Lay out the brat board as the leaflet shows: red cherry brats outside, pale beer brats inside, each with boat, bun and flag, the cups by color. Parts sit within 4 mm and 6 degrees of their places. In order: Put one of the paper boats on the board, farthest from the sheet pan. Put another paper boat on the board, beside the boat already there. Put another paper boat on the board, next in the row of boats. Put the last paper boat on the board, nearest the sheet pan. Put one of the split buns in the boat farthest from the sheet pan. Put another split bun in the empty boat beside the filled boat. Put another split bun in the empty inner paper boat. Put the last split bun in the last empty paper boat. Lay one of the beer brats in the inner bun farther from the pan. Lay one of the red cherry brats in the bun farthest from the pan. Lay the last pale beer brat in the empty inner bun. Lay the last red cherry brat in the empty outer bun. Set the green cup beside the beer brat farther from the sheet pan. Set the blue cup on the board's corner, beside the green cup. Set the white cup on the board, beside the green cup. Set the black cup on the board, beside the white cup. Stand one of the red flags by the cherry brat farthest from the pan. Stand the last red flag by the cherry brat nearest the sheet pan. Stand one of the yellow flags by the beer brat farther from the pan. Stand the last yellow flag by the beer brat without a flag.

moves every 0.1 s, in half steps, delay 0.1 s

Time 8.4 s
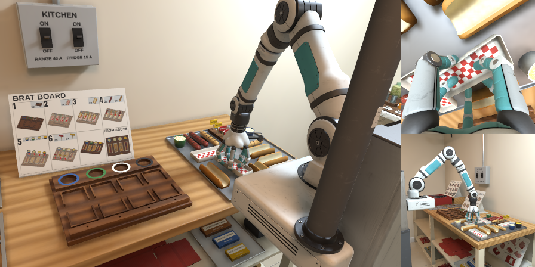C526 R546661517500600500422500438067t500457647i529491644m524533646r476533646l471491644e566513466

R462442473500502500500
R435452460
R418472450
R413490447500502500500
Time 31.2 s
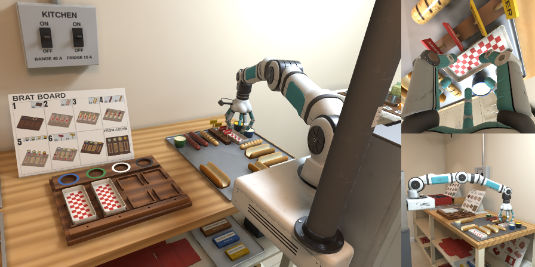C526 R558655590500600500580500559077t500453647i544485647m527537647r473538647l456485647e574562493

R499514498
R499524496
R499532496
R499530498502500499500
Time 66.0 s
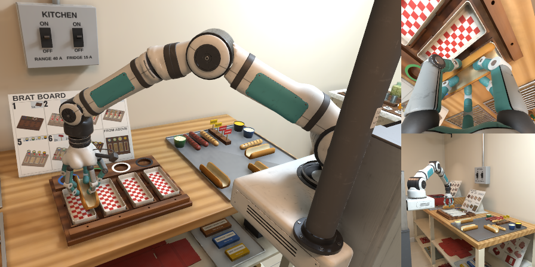C526 R421649442500600500414500450049t500466646i528491645m519526647r481526646l473492645e509537423

R490510492501498502500
hold
hold
hold
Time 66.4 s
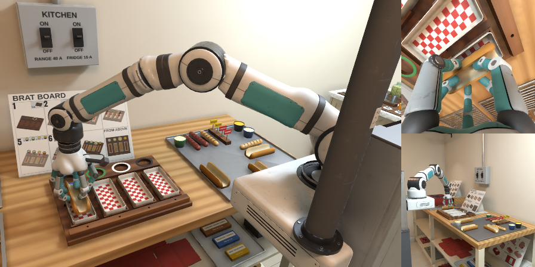C526 R416651440500600500415500447049t500466646i528491645m519525646r481525646l473492645e506542422

hold
hold
R504496501
R506496500
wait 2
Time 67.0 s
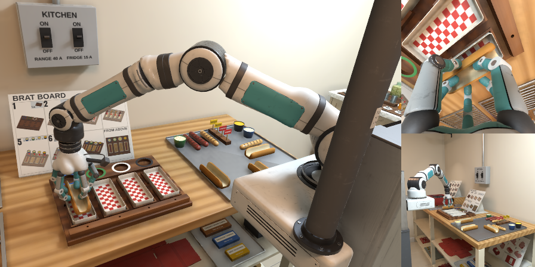C526 R417651440500600500415500447049t500466646i528491645m519525646r481525646l473492645e506542422

hold
R502506499
R502516499
R502520499
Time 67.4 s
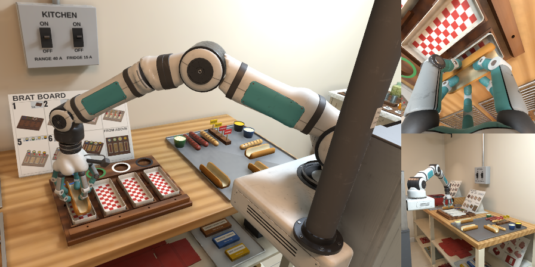C526 R417653440500600500415500447049t500466646i528491645m519525646r481525646l473492645e506542422

R501520498
R501516498
R502512499m500499500r501499499
R504506501t500501500m500499500r500499500
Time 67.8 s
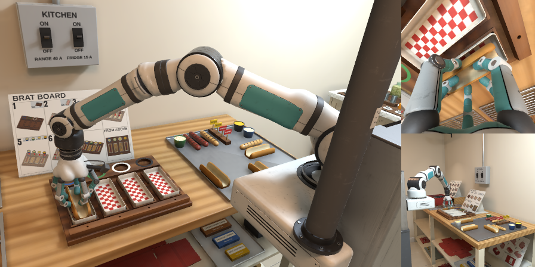C526 R416658440500600500415500447049t500466646i528491645m519525646r481525646l473492645e505546423

Rt500499500m500501500r499500500
Ri501500500r499500500l499500500
Rt500499500i502499500m501501500r499501500l498499500
Rt500499500m502501500
Rt500497500i504499500m503503500r498503500l496499500
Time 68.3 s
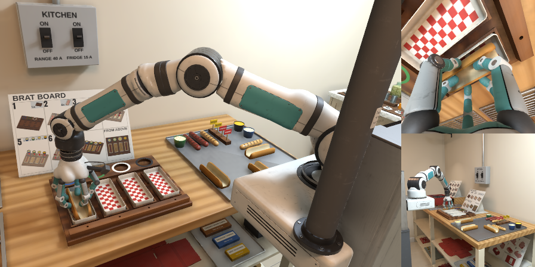C526 R417658440500600500415500447052t500464647i529491645m520527646r480526646l472491645e505546423

Rt500494500i508498501m504505500r496505500l492497501
Ri508498501m503505500r497505500l491497501
Rt500498500i506498501r498504500
hold
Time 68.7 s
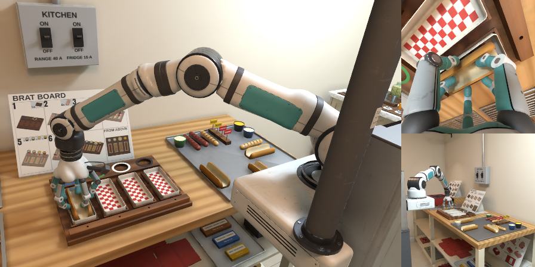C526 R417658440500600500415500447063t500459647i536489646m523531646r477531646l465489646e505546423

Rl498499500
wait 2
R502482499
R506468500t500499500i502499500m501502500r499502500l498499500
R527460509t500498500i503499500m502503500r498502500l497499500
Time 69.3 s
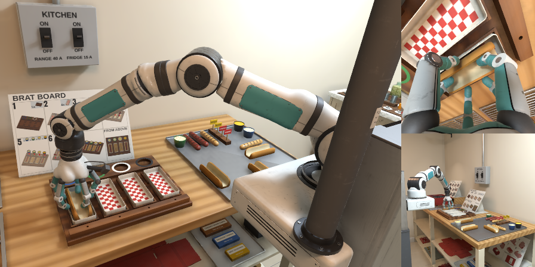C526 R416656440500600500415500447065t500459647i538488646m524532646r476533646l462487646e506544423

R551464521
R577472533m501501500r499501500
R593484539t500499500
R600492541
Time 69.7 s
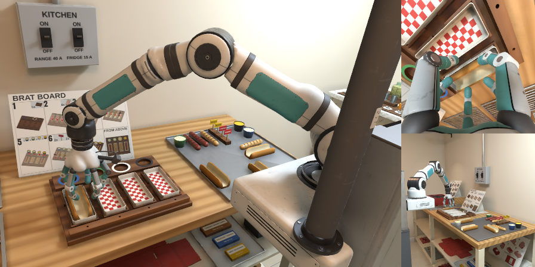C526 R427650444499600500415500447069t500458647i540487646m525535646r475534647l459487646e511532424

R603496543
R603498543
R600498541
R600496541
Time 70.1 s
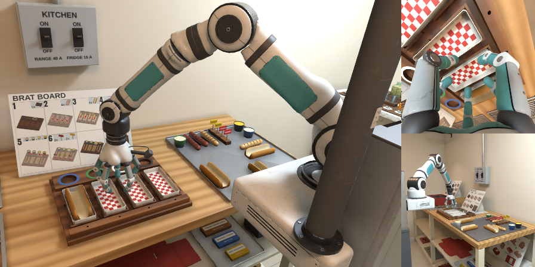C526 R448649454499600500415499447070t500457647i540487646m525535646r475535647l459486646e522519429

R601496543
R603498543
R602498541
R600496541
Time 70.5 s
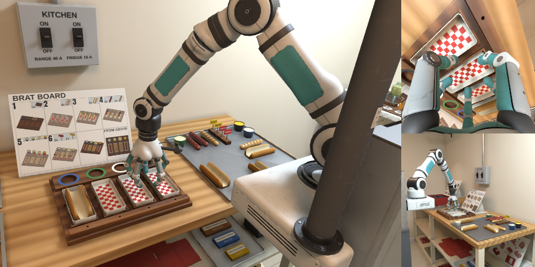C526 R470649463499600500415499447070t500457647i541487646m525535646r475535647l459486646e532510433

R600496541
R601498543
R601498543
R600498541
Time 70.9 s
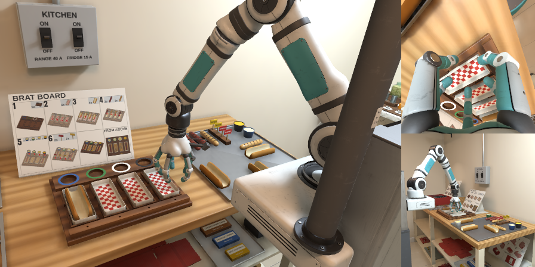C526 R495649474499600500415499447070t500457647i541487646m525535646r475535647l459486646e546503439

R600496541
R601498543499498498500
R603498543
R602498541
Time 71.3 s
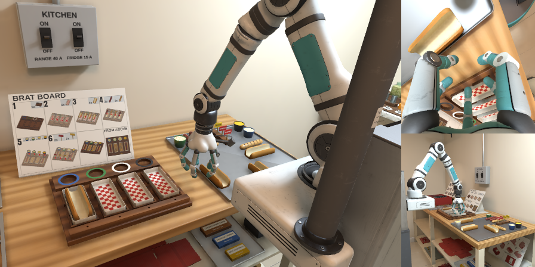C526 R517649483499600499416499446070t500457647i541487646m525535646r475535647l459486646e556500443

R600496541
R601498543
R601498543
R601498543
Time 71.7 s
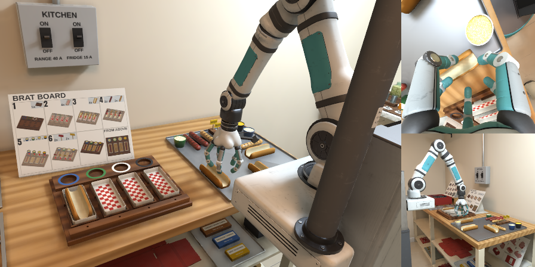C526 R536649491499600499416499446070t500457647i541487646m525535646r475535647l459486646e564499446

R601498543
R600498541
R598498542
R594504541
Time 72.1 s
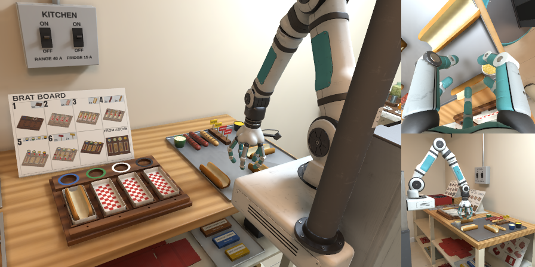C526 R558648501499600499416499446070t500457647i541487646m525535646r475535647l459486646e574499450

R585508537
R559514526
R533516514
R514510505
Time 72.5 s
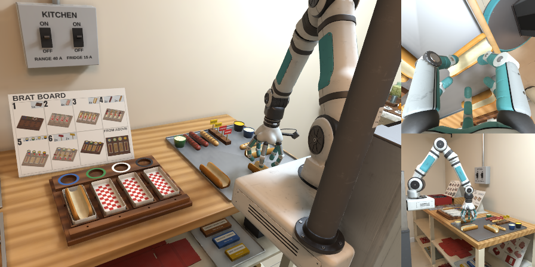C526 R576650508499600499416499446070t500457647i541487646m525535646r475535647l459486646e582501455

hold
hold
hold
hold
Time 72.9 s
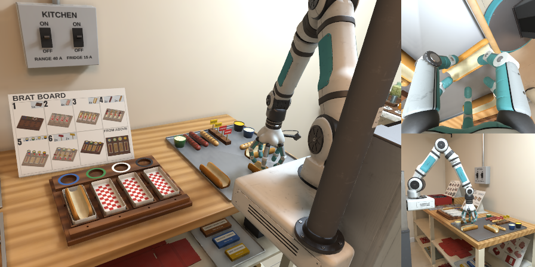C526 R577652509500600499416500446070t500457647i541487646m525535646r475535647l459486646e583502457

hold
R499500498
hold
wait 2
R501512498
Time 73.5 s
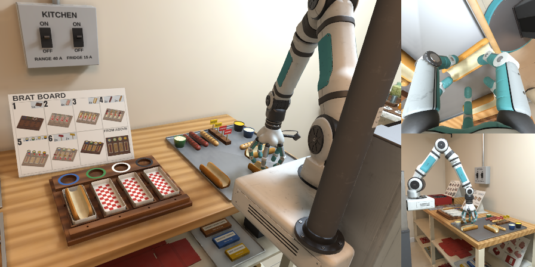C526 R577652509500600499416500446070t500457647i541487646m525535646r475535647l459486646e582502457

R501526498502500499500
R501534498
R501536498
R501532498
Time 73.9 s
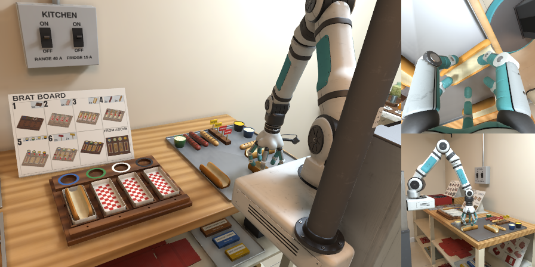C526 R577658509500600500416500446070t500457647i541487646m525535646r475535647l459486646e582506462

R502524499
R501512498
hold
R501498498
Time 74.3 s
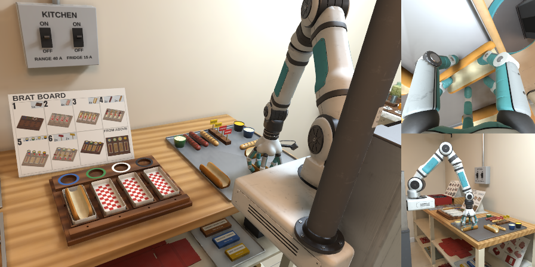C526 R577663509500600500416500446070t500457647i541487646m525535646r475535647l459486646e581508465

Rt500502500i499500500m499499500r501499500l501501500
Rt500506500i495501500m497496500r503496500l504502500
Rt500509500i492503500m495493500r505493500l508503500
Rt500506500i490503500m494492500r506492500l510503500
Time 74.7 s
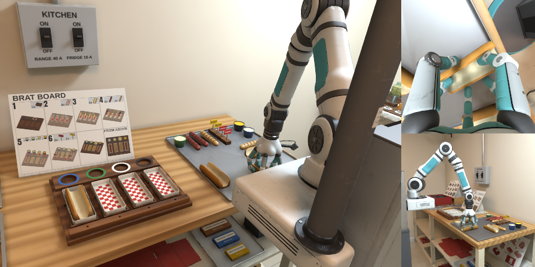C526 R577663509500600500416500446064t500461647i538487646m524533646r476532647l461488646e582508465

Rt500506500i496502500m497496500r503496500l504501500
Rt500500499i496501500m500501500r500501500l505501500
Rt500504499i498501499m498497499r502497499l502501499
Rt500505498i496501499m497495498r504495498l504501499
hold
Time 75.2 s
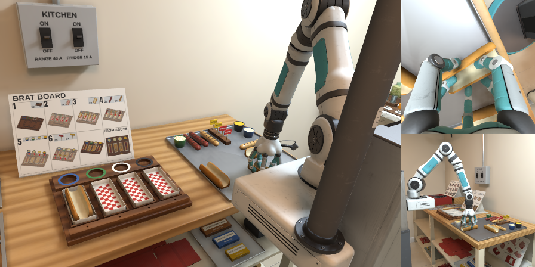C526 R577663509500600500416500446055t500465647i530490646m521529647r479529647l469490646e582508465

hold
R501484498r502496499
R499468498
R495452497
R483440492
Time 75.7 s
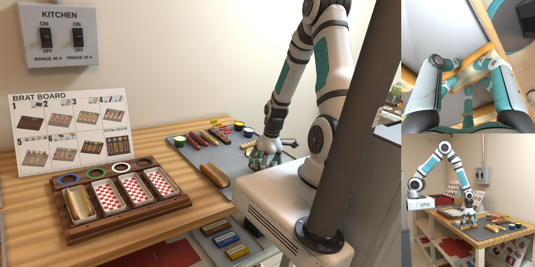C526 R577658509500600500416500446051t500465647i528491646m519527646r481527646l471491646e582504460

R455440481
R430452469
R413472463
R406488459
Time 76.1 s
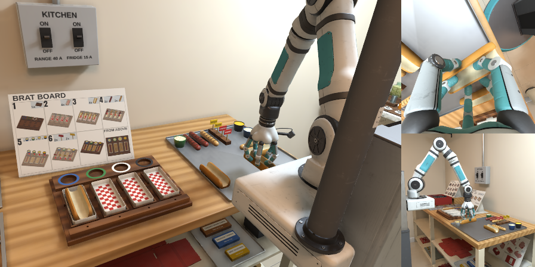C526 R565647504501600501416501446051t500466646i528491646m519526646r481527646l471491645e576498450

R404496460m500498500r500497499
R404498460
R404500460
R404500460
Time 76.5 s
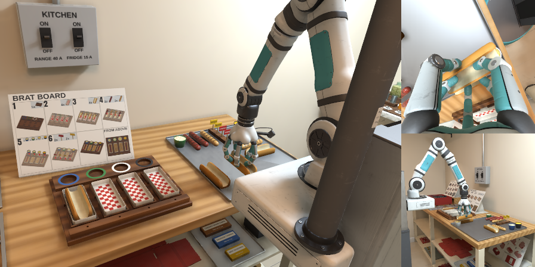C526 R547646497501600501416501446050t500466646i528491646m519526646r481526646l471491645e569498446

R404500460
R404500460
R404500460499502502500
R405500462
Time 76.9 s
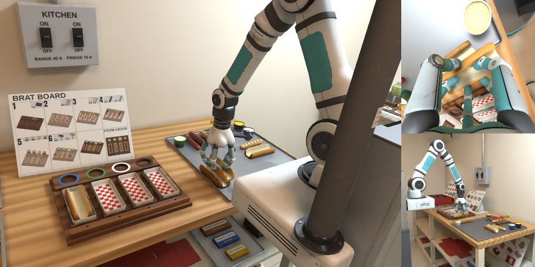C526 R525647488501600501416501446050t500466646i528491646m519526646r480526646l471491645e559499443

R405500462
R405500462
R407500461
R406500459
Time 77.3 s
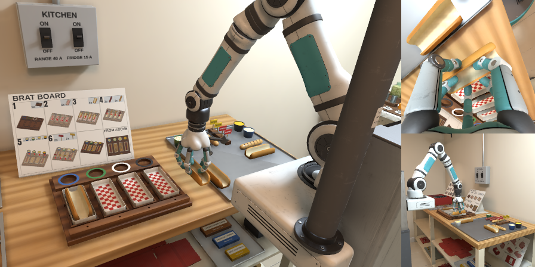C526 R501647478501600500415501447050t500466646i528491646m519526646r480526646l471491645e546503439

R406498459
R405498462
R407498461
R407500461
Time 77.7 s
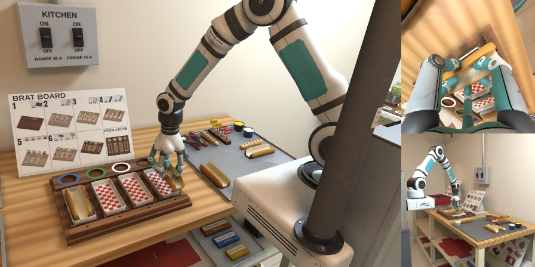C526 R479647470501600500415501447050t500466646i528491646m519526646r480526646l471491645e536508435

R407500461
R406498459
R406498459
R407500461
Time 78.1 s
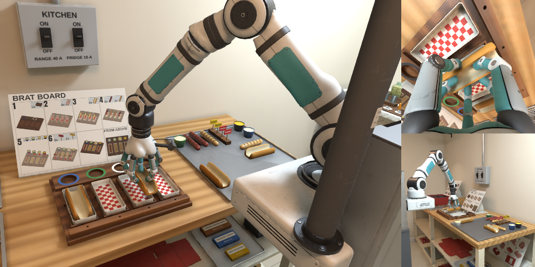C526 R460647462501600500415501447050t500466646i528491646m519526646r480526646l471491645e528514432

R411504464
R423508469
R448514477
R474516486
